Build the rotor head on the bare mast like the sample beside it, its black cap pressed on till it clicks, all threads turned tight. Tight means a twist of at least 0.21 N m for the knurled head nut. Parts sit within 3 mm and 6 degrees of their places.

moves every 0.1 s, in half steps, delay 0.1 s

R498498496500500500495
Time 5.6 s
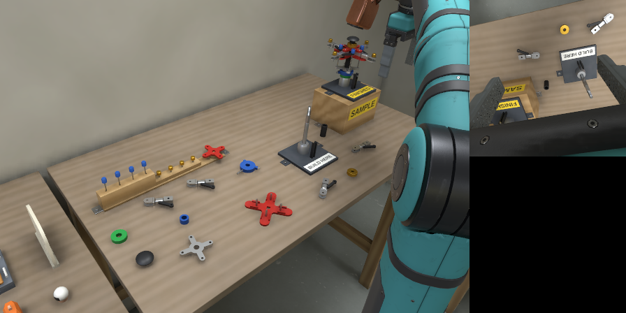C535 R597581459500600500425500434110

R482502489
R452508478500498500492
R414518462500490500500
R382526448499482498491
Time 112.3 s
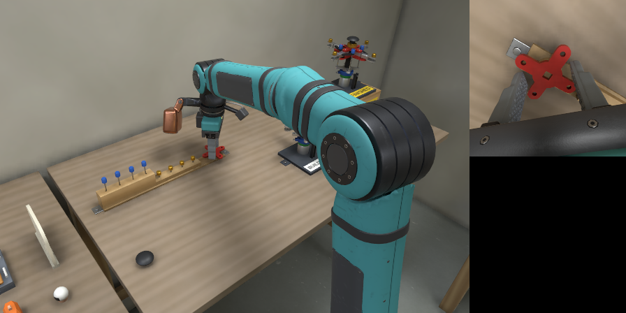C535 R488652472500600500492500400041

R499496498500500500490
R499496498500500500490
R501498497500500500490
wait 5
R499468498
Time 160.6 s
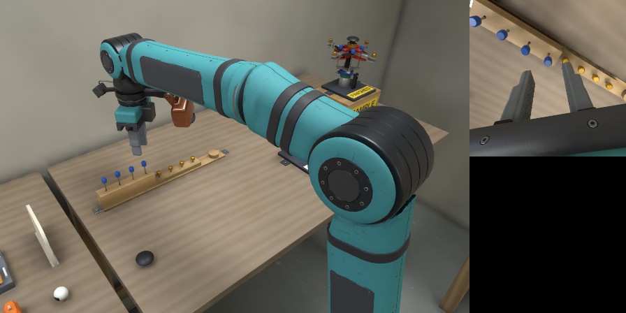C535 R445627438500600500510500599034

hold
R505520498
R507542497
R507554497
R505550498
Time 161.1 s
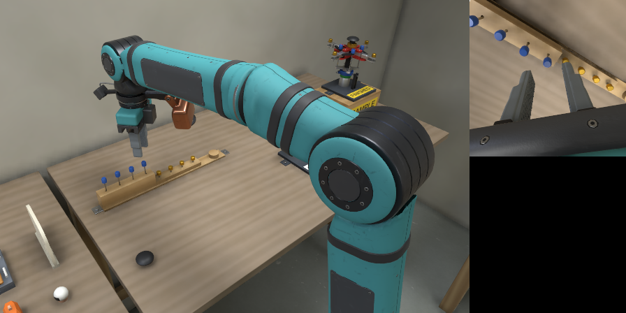C535 R445630438500600500510500599034

R504536498
R502524499
hold
hold
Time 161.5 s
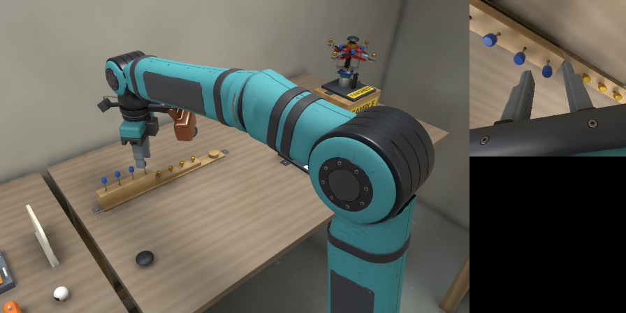C535 R446637438500600500510500599034

hold
R503498497500500500466
hold
hold
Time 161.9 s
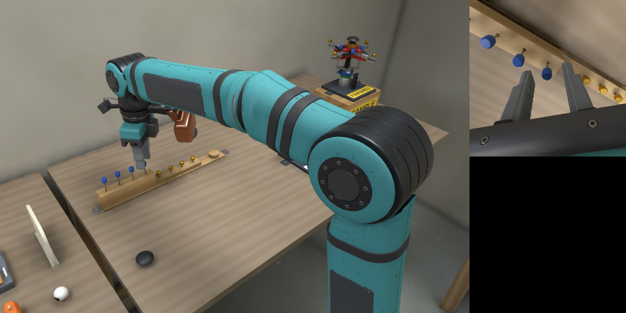C535 R446637438500600500510500599017

R502498499
hold
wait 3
R502482499
R502466499
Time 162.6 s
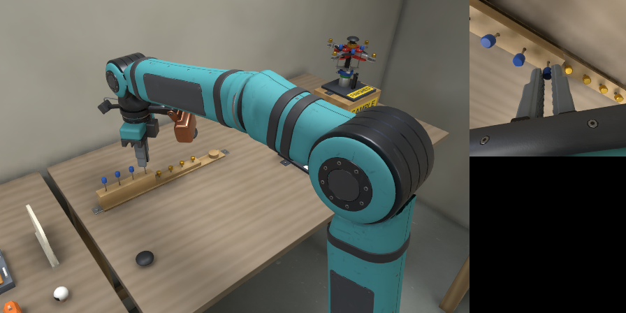C535 R446637438500600500510500599010

R502446499
R502432499
R502416499
R504402498
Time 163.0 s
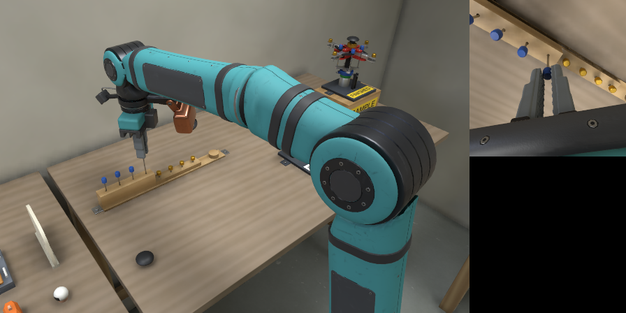C535 R446627438500600500510500599010

R512394503
R526394508
R546404519
R567418526
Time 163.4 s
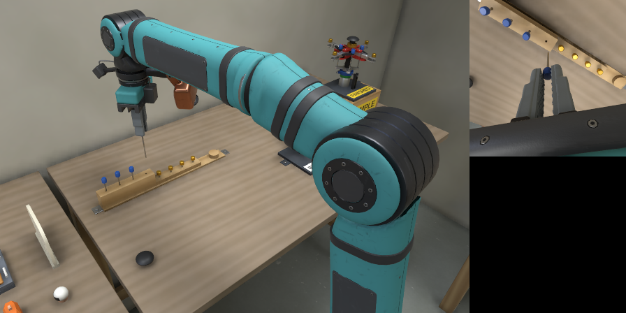C535 R449611439500600500510500599010

R592432537
R613446545500498500500
R632460554
R646472559
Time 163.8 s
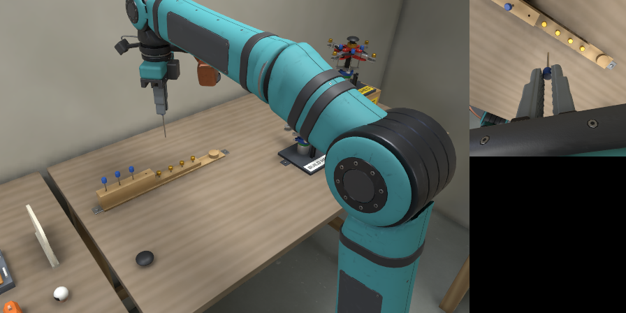C535 R465601446499600499509501600010

R656484563500498500500
R662492566
R664496566500498500500
R664498566
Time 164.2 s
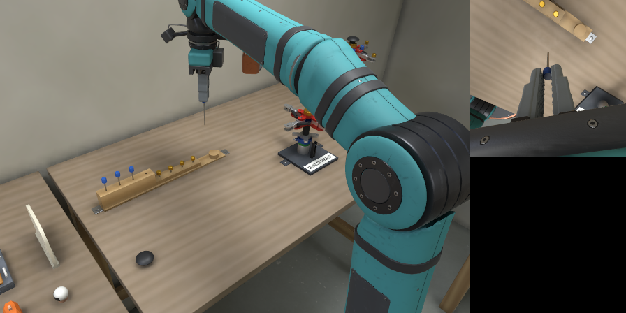C535 R490599456498600499508501600010

R664500566500498500500
R663500568
R663502568
R662502566502498499500
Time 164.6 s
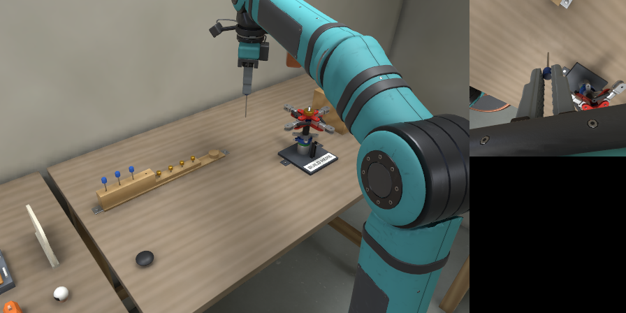C535 R516599467498600498507502600010

R657506564
R647510558
R618518547
R586522533
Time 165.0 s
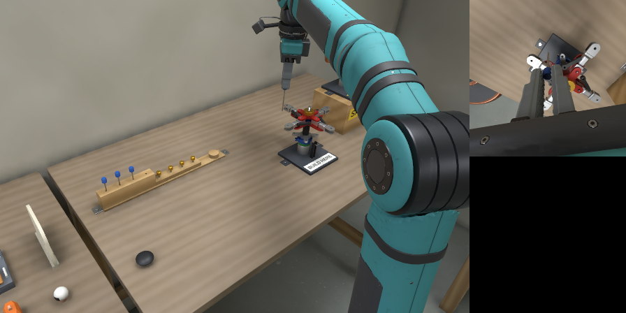C535 R540601477497600499506501600010

R549518520
R523510507
hold
hold
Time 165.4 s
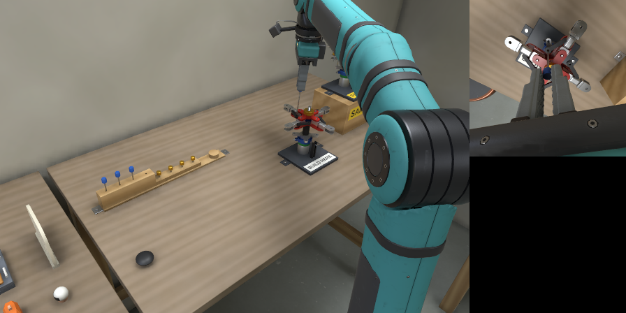C535 R546604480498600499507501600010

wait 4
R498496496
hold
hold
R498502496
R499504498
R499504498
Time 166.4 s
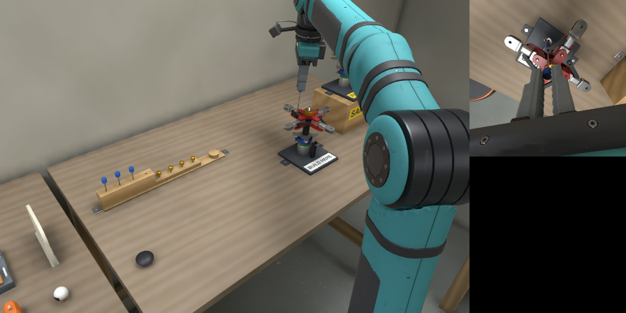C535 R546604480498600499507501600010

hold
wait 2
R500502496
R500508496
R500510496
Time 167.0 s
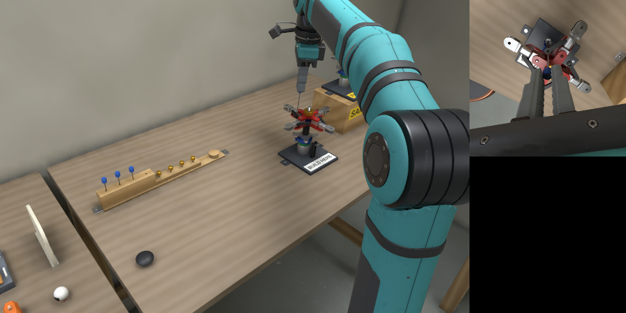C535 R546605480498600499507501600010

R500510496
R499506498
hold
R499500498
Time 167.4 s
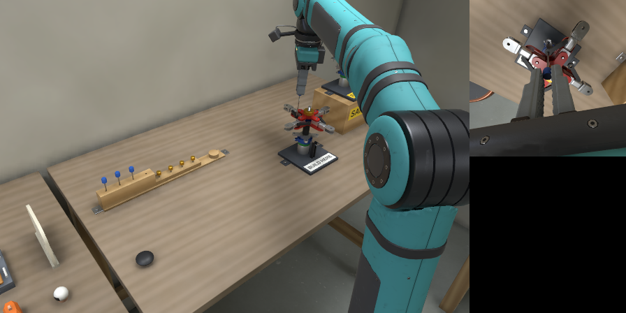C535 R546607480498600499507501600010

hold
hold
R500518496
R500540496
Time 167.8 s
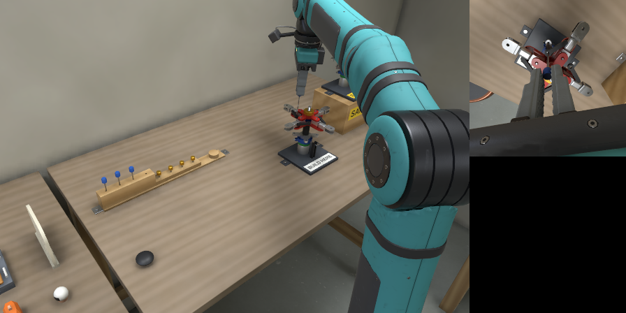C535 R546607480498600499507501600010

R500560496501500502500
R501566497
R501558497
R501546497
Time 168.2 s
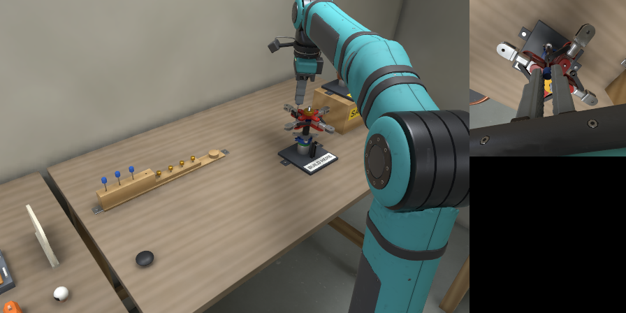C535 R546616480497600499506501600010

R499532498
R498520496
hold
R499504498
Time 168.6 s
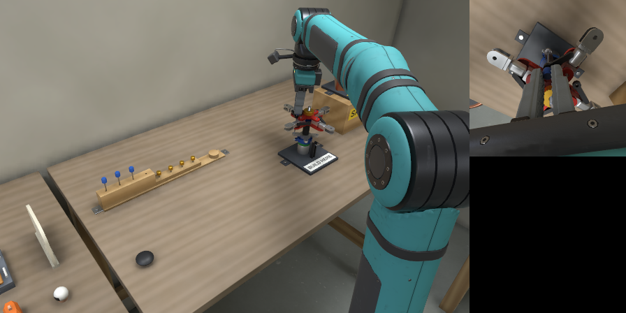C535 R546622480497600499507501600010

hold
R501498497
hold
hold
hold
